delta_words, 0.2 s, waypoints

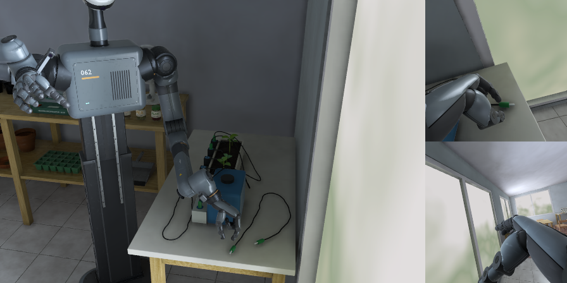R -406 361 992, 76 47 -45, -24 -44 -87, 96, tips 17 -13 122, 29 106 123, 6 107 125, -18 107 121. L 63 946 1202, -4 94 -34, -100 -5 -1, 9, tips 17 -29 124, 25 -64 125, 6 -44 75, -13 -40 67. Base. Camera 997, 0 43 90, 100 -1 0

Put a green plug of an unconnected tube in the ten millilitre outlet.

R away 1 L right 5 down 2 near 3 cw 1 open 1t500501500i500500500m500500500r500500500 B500500500
